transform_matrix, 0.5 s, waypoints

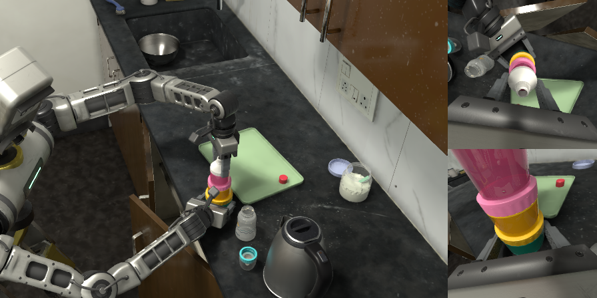R 539 219 24, 24 89 -39, 96 -26 0, 78. L 541 224 160, 0 0 -100, -45 89 0, 55. Base. Camera 638 -936 1207, -6 76 -65, 99 11 4
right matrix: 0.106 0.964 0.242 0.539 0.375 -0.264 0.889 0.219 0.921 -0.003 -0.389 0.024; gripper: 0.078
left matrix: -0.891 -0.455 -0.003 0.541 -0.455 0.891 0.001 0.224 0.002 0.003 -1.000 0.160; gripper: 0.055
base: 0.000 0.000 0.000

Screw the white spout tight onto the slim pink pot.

right matrix: 0.102 0.967 0.232 0.538 0.377 -0.254 0.891 0.219 0.921 -0.004 -0.390 0.024; gripper: 0.069
left matrix: -0.906 -0.422 -0.006 0.540 -0.422 0.906 0.001 0.224 0.005 0.004 -1.000 0.160; gripper: 0.072
